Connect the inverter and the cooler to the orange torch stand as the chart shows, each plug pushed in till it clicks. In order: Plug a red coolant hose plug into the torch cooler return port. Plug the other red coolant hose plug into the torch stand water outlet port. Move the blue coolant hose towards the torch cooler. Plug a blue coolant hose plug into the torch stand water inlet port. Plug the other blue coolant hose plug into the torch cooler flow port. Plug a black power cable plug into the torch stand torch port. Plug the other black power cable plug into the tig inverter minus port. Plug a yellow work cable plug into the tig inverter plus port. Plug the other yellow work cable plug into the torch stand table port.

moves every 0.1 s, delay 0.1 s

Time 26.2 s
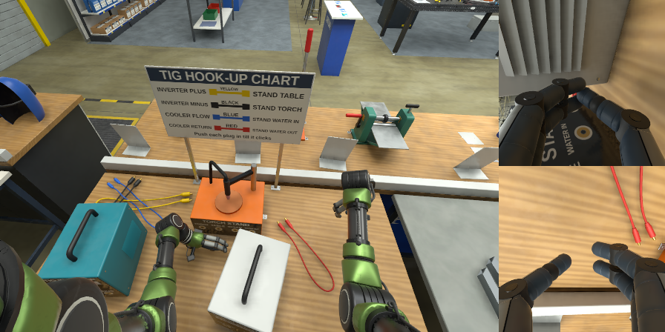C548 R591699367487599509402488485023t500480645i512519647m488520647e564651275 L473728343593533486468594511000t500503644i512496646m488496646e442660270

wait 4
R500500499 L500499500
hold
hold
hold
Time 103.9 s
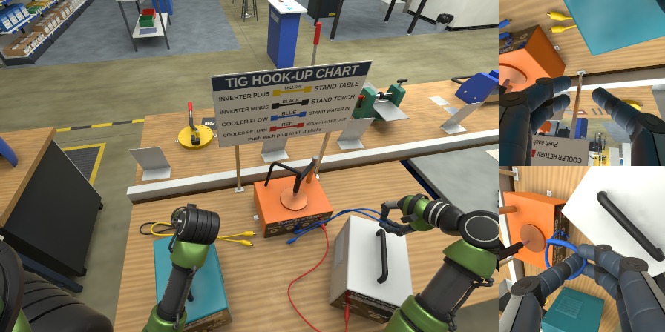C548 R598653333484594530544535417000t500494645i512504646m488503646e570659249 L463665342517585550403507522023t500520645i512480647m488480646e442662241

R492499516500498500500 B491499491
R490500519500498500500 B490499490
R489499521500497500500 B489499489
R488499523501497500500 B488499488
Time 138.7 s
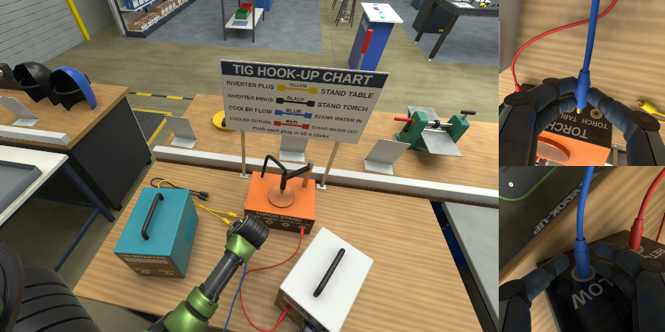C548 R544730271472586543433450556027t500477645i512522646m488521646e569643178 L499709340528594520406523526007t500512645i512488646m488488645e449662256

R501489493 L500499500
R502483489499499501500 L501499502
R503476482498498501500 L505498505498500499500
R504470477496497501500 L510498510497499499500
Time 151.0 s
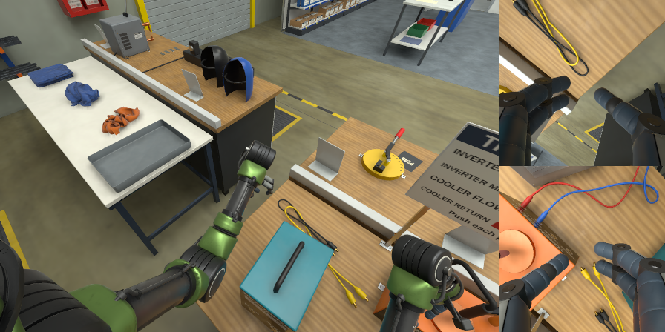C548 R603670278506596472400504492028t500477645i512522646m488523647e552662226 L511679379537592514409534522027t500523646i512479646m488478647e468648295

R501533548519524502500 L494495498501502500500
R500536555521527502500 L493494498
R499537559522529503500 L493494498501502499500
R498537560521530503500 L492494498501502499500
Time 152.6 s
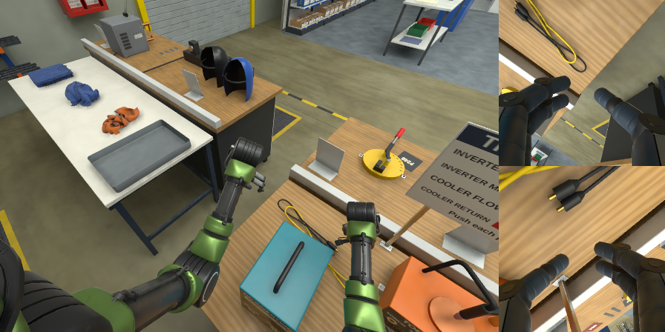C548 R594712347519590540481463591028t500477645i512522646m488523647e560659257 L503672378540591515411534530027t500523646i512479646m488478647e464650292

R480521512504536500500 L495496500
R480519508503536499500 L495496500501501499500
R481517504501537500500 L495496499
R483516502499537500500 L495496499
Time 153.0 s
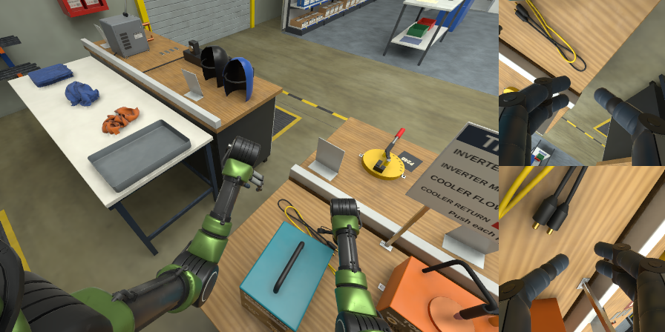C548 R589719351534588534515460590028t500477645i512522646m488523647e559657261 L501671378540590515411534531027t500523646i512479646m488478647e464650292

R485514501497537501500 L496496499501500500500
R488512500495536502500 L496496500
R490509499494534503500 L497496500501500500500
R493507499493530503500 L497497500
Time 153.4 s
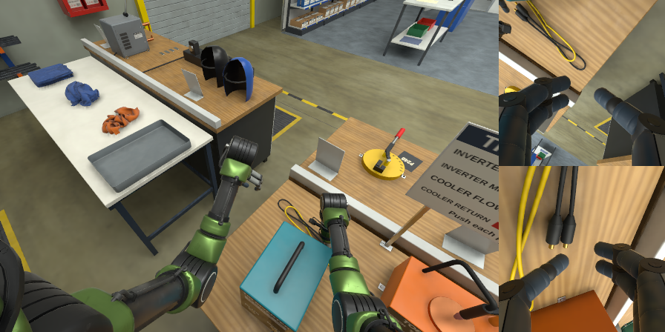C548 R584724351544589510557464574028t500477645i512522646m488523647e559652274 L500670378540590516412534532027t500523646i512479646m488478647e463651292

R495505499494523503500 L498498500
R497502498496516502500 L498498499501500500500
R499500498498509502500
hold
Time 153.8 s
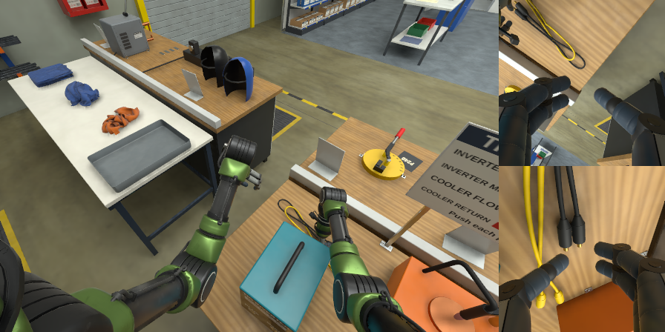C548 R582726350542591494573470561028t500477645i512522646m488523647e561648280 L499669378541590516412534532027t500523646i512479646m488478647e463651291

hold
hold
hold
L500500500
hold
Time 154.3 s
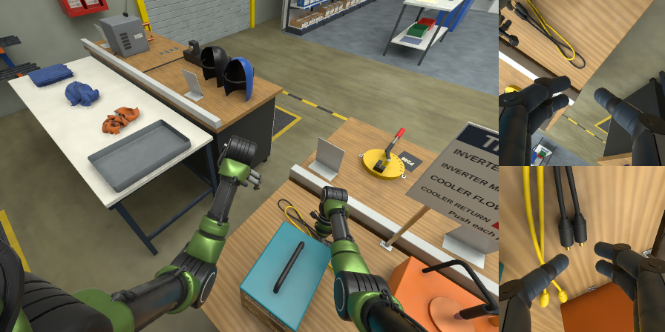C548 R582726350541591494574470561028t500477645i512522646m488523647e561648281 L499669379541590516412534532027t500523646i512479646m488478647e463651292

hold
R500499499
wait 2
R500502502503502501500
R501505505506504502500
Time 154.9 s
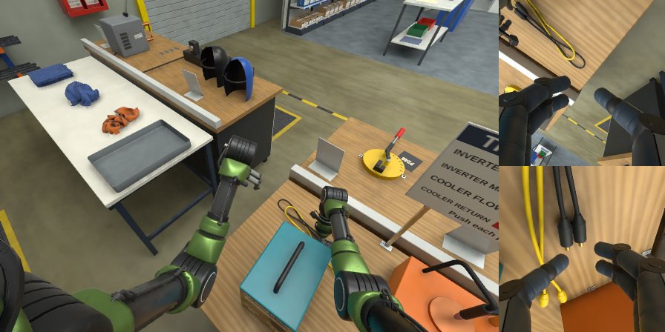C548 R583726351541591494574470560028t500477645i512522646m488523647e561648281 L499669379541590516412534532027t500523646i512479646m488478647e463651292

R502509509510507503500
R502512512514509504500
R502513514516510505500
R502515514516510505500
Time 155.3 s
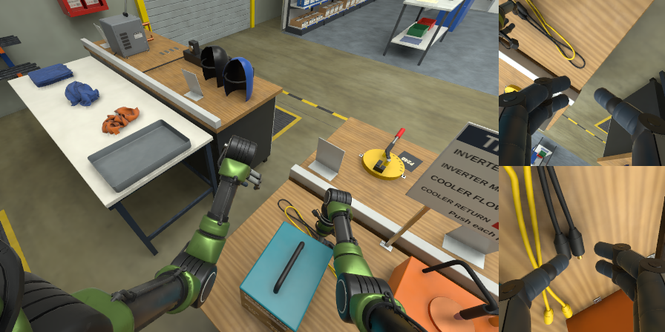C548 R583730355537593504581466548028t500477645i512522646m488523647e562649279 L499669379541590516412534532027t500523646i512479646m488478647e463651292

R502517512514508505500
R502519509510506504500
R501517505506504502500
R500514502
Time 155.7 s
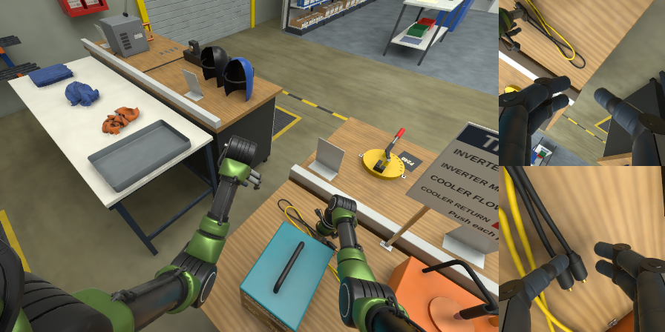C548 R584736359533593512586465537028t500477645i512522646m488523647e564650278 L499669379541590516412534532027t500523646i512479646m488478647e463651292

R500511500
R500509499
R501506499
R502505500
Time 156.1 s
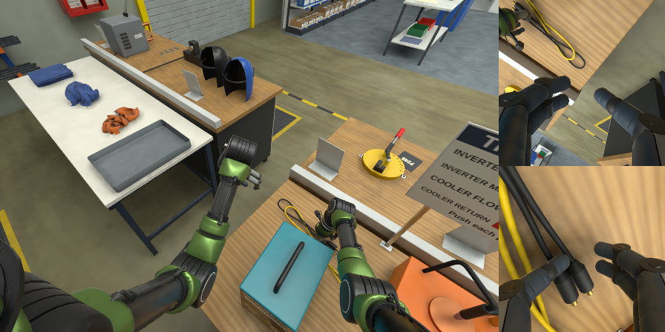C548 R584740360533593513586464536027t500478645i512522646m488523647e564649279 L499669379541590516412534532027t500523646i512479646m488478647e463651292

R506503503t500498501
R510502506
R513501509t500497501
R514501510
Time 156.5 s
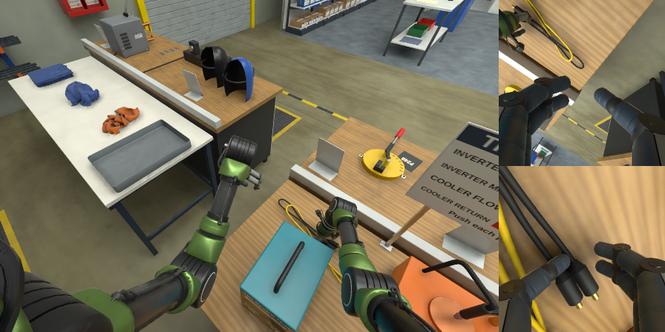C548 R586740361533593513586464536027t500478645i512522646m488523647e566647282 L499669379541590517412534532027t500523646i512479646m488478647e463651292

R514500509t500497501
R512499507t500497501
R507494504
R503489501
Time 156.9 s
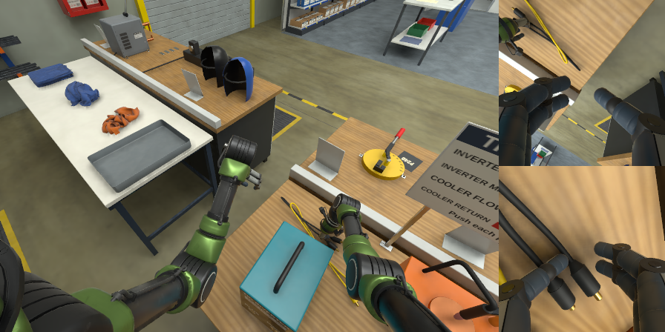C548 R591741365533593513586464536030t500476646i512522646m488523647e568642288 L499669379541590516412534532027t500523646i512479646m488478647e463651292

R499485497
R498485494500499500500 L499499498
R495484489498498500500t500501500
R492483484495496500500
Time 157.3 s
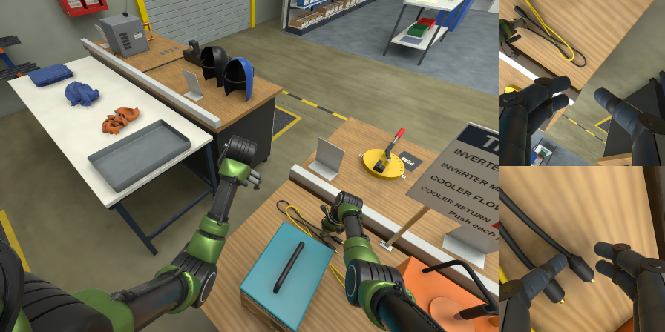C548 R591736364533593513586464536031t500474646i512522646m488523647e568644286 L499669379541590516412534532027t500523646i512479646m488478647e463651292

R489484479492493500500t500502499
R486488474489491500500
R485490472487490500500
R485492472487490500500
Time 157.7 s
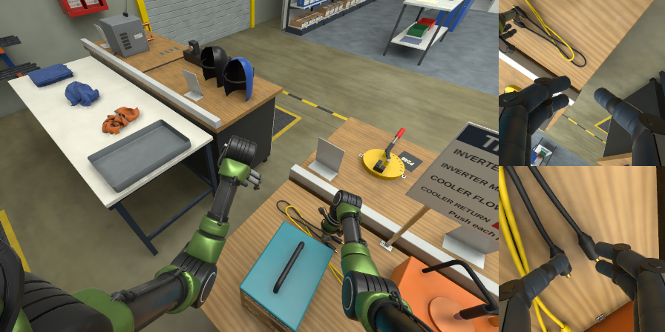C548 R587731357532594507583469547029t500476645i512522646m488523647e566648280 L499669379541590516412534532027t500523646i512479646m488478647e463651292

R488493476489492500500
R490495481491494500500
R495496489
hold
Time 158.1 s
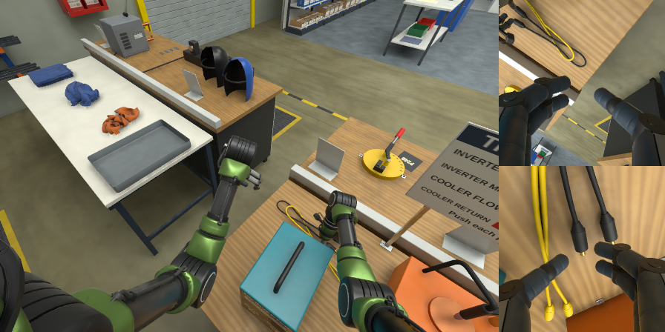C548 R583729349532595498578475558028t500477645i512522646m488523647e563650278 L499669379541590516412534532027t500523646i512479646m488478647e463651292

R499499498
hold
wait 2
R502504500500497500500
R504510502500494500500
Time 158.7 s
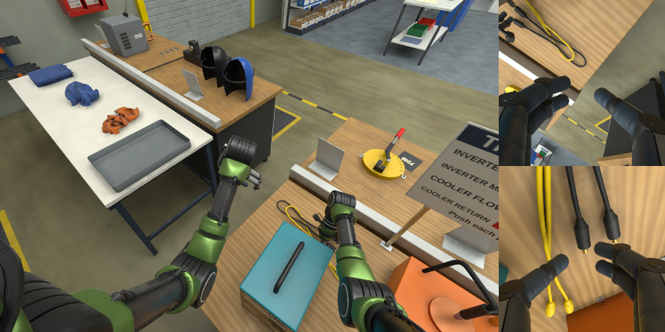C548 R583729348532595497578476558028t500477645i512522646m488523647e563650278 L499669379541590516412534532027t500523646i512479646m488478647e463651292

R506518504499492500500
R507523505500491500500
R506524503500493500500
R503521501
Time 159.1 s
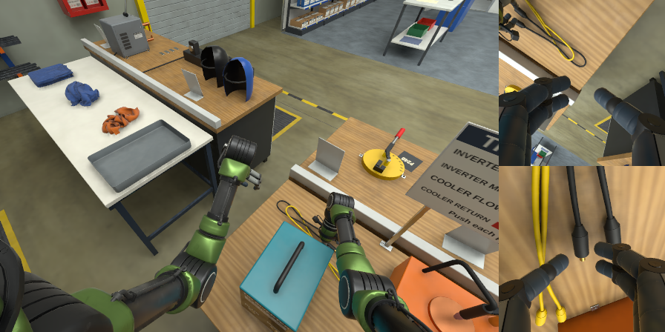C548 R585736350532595499572476565028t500477645i512522646m488523647e564646284 L499669379541590516412534532027t500523646i512479646m488478647e463651292

R501515500
R500510499
hold
R499501498
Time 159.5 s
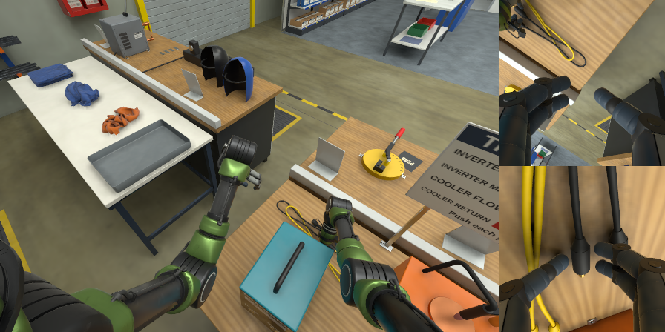C548 R585741351532595500570476567028t500477645i512522646m488523647e565644287 L499669379541590516412534532027t500523646i512479646m488478647e463651292

hold
Rt500503501i500497501m500495500
Rt500503501i500496501
R500500499500500500500t500504501i500496500m500495500
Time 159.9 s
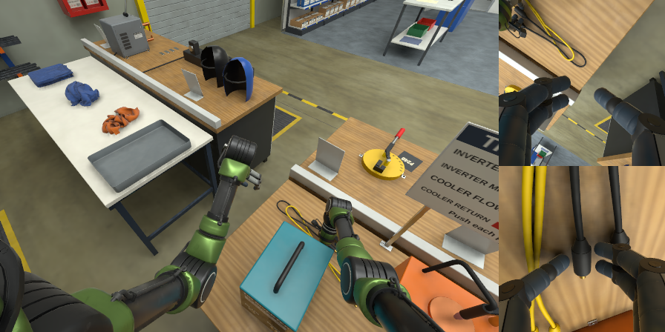C548 R585741351532595500570476567027t500478645i512522646m488522647e565643287 L499669379541590516412534532027t500523646i512479646m488478647e463651292

Rt500505500i500494500m500495500
Rt500505500i500494500m500495500
Rt500501500i500499500m500495500
Rt500506498i500494498m500495498
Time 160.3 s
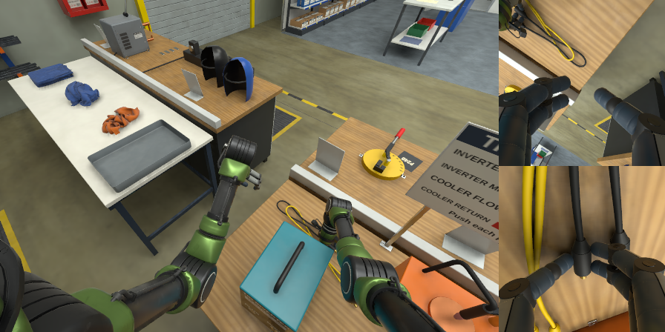C548 R585741351532595500570477567017t500482646i512518648m488516647e565643288 L499669379541590516412534532027t500523646i512479646m488478647e463651292

Rt500520490i500483492m500485493
Rt500531482i500474488m500476488
Rt500534479i500471485m500473486
Rt500532481
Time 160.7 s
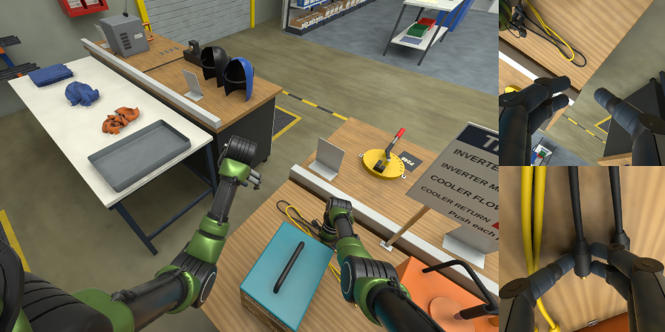C548 R585742351532595500570476567014t500485644i512517647m488515646e565643288 L499669379541590516412534532027t500523646i512479646m488478647e463651292

Rt500530482
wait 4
R499499498
hold
hold
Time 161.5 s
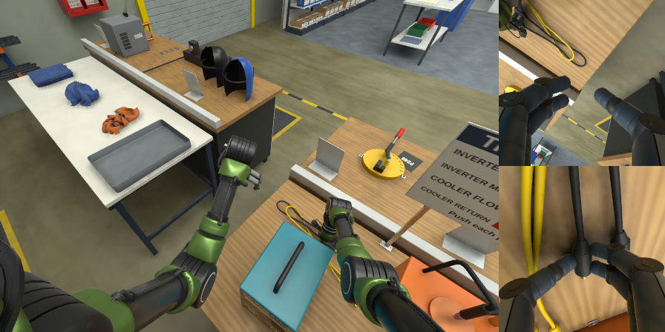C548 R585742351532595500570476567013t500486643i512517647m488515646e565643287 L499669379541590516412534532027t500523646i512479646m488478647e463651292

hold
R500495497
R502491494
R507487487501499499500
R513484478502499498500
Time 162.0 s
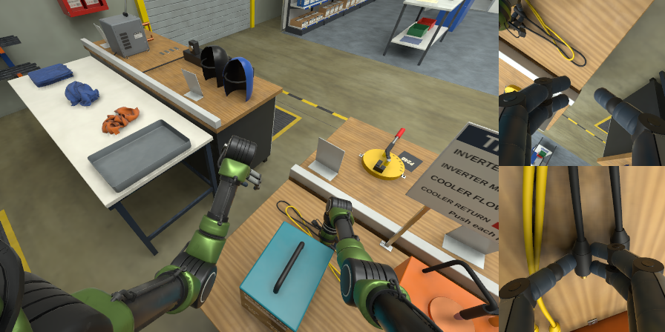C548 R586740350532595500570476567013t500486643i512517647m488515646e565646283 L499669379541590516412534532027t500523646i512479646m488478647e463651291

R519484467503499497500
R525485459504499496500t500529483m500472485
R529487455504498495500
R530488455504496493500
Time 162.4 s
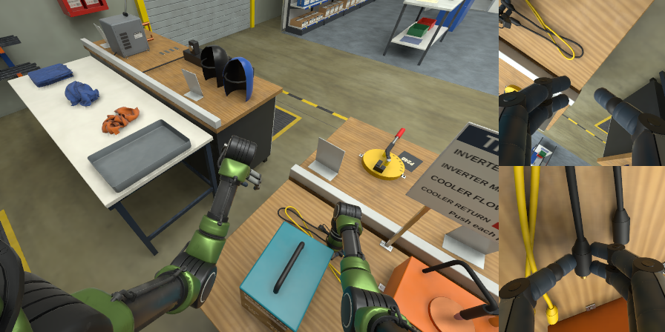C548 R593735339535594504568472567013t500486643i512517647m488515646e564655265 L499669379541590516412534532027t500523646i512479646m488478647e463651292

R529485460503492490500
R528480466503487487500
R528473474501480484500
R528468478498475482500
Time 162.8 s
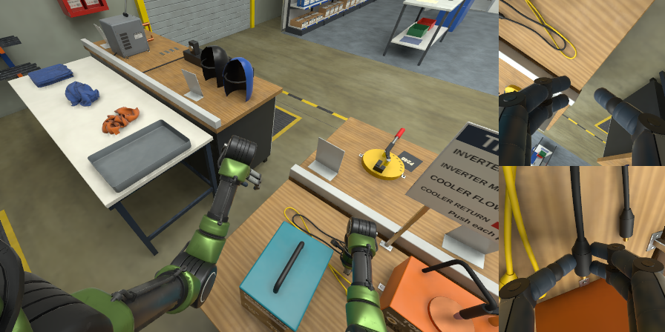C548 R603730327544589513557461573013t500486643i512517647m488515646e560660249 L499669379541590516412534532027t500523646i512479646m488478647e462651292

R525464479494471481500
R522462477491469482500
R513463473488468484500
R504466468485467487500
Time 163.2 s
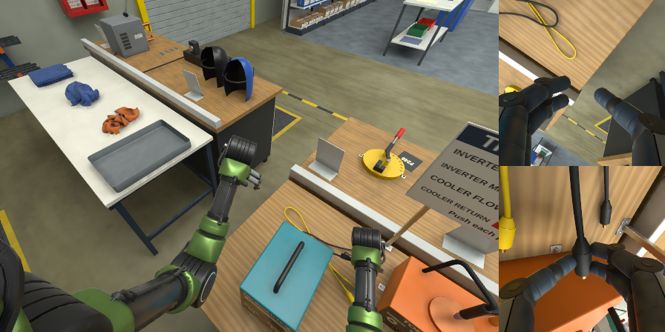C548 R612717319555580525520459589013t500486643i512517647m488515646e556662238 L499669379541590516412534532027t500523646i512479646m488478647e463651292

R491471463483468490500
R482477459481468493500
R473484454480469496500
R469493450478470498500t500529484i500470484
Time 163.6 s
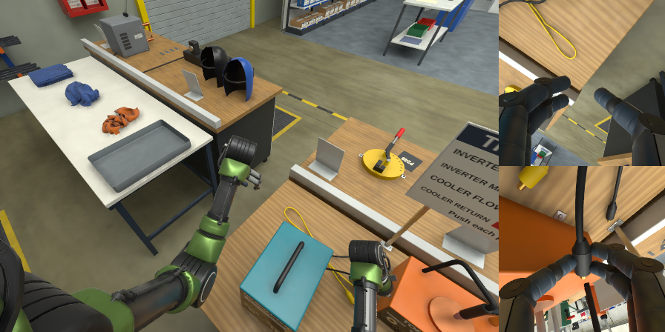C548 R610709309554579530485474595013t500486643i512517647m488515646e553662226 L499669379541590516412534532027t500523646i512479646m488478647e463651292

R471504446476472501500
R477515445474473502500
R489528446473475503500
R500537448472477504500
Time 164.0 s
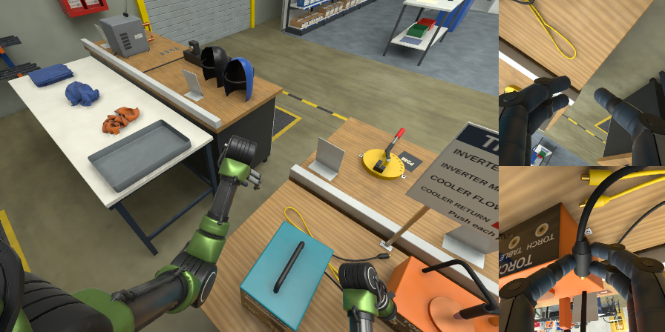C548 R601709292544586524452500588013t500486643i512517647m488514646e550659209 L499669379541590516412534532027t500523646i512479646m488478647e463651292

R511543454474480504500
R517543460478483504500
R517535471484488503500
R514525480489492502500
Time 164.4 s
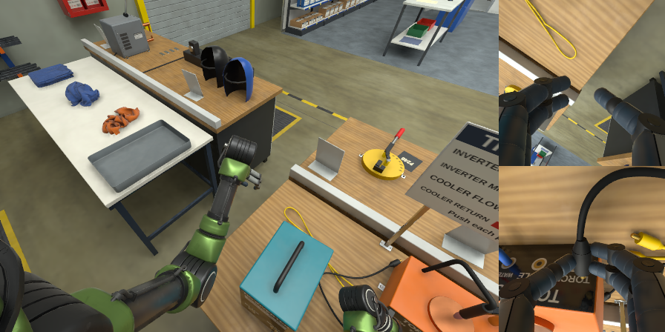C548 R602723275536593506432521570013t500485643i512517647m488514646e545657203 L499669379541590516412534532027t500523646i512479646m488478647e463651293

R508513490
R504505495498498500500
hold
hold
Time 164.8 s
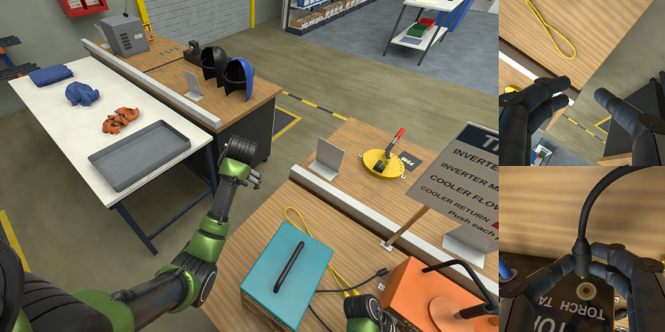C548 R606729270534594500426526562013t500485644i512517647m488514646e543657204 L499669379541590516412534532027t500523646i512479646m488478647e463651292

hold
R501499502
R503500506500499499500
R507500511501499499500
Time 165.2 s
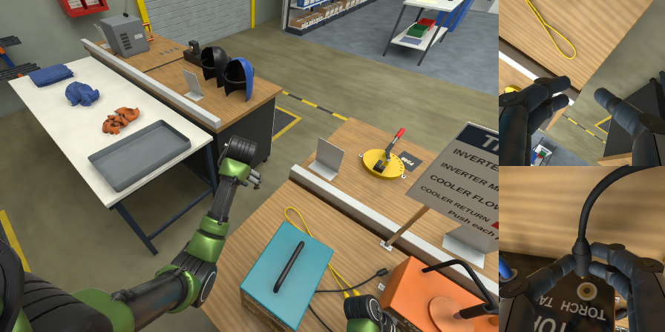C548 R606729270534594500426527562013t500485644i512517647m488514646e543657204 L499669379541590516412534532027t500523646i512479646m488478647e463651293

R509500514501499498500t500528485
R510499513
R509499511501499499500
R507499509
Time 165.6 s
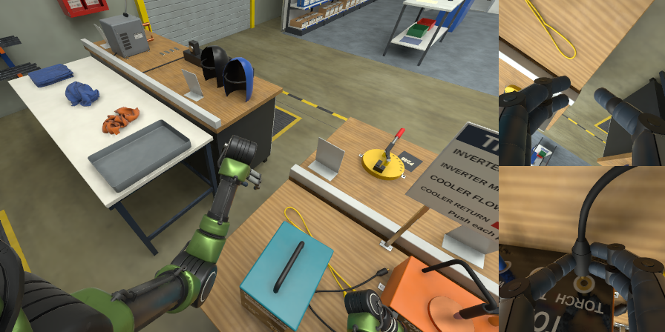C548 R609730274535594501426527562013t500485644i512517647m488514646e544658208 L499669379541590516412534532027t500523646i512479646m488478647e463651292

R506499506
R504499505
R503499503
hold
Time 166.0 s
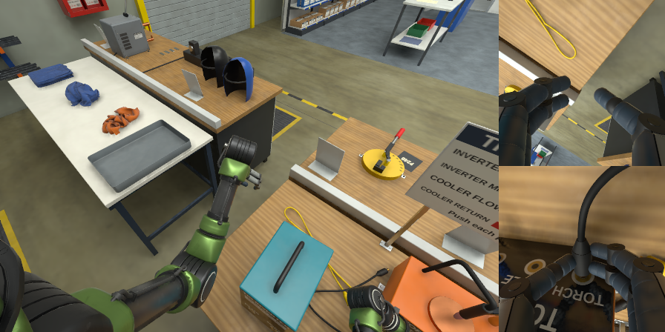C548 R612730277535594502426527562013t500485644i512517647m488514646e545659211 L499669379541590517412534532027t500523646i512479646m488478647e463651293

hold
hold
Ri500469483
R503499503
R504499504
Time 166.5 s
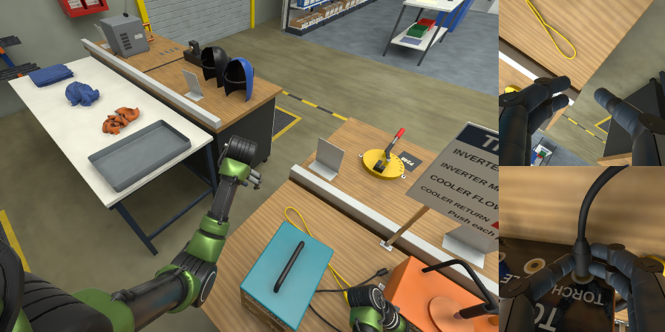C548 R612730278535594501426527561013t500485644i512517647m488514646e545659212 L499669379541590516412534532027t500523646i512479646m488478647e463651293

R505499505
R505499506
R506499507
R507499508
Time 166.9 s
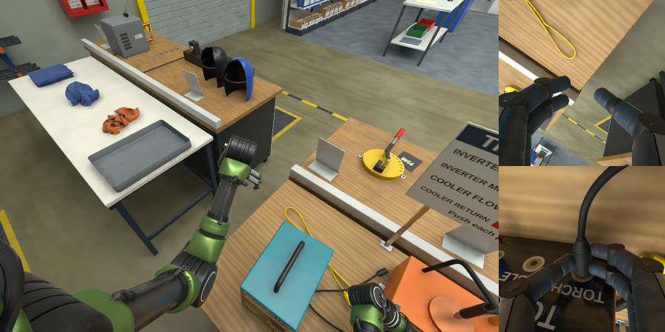C548 R613729279535594501426527561013t500485644i512517647m488514646e546660214 L500669379541590517412534532027t500523646i512479646m488478647e463651293

R508499509
R509500510
R508500509
R509499510t500531481i500472486m500474487
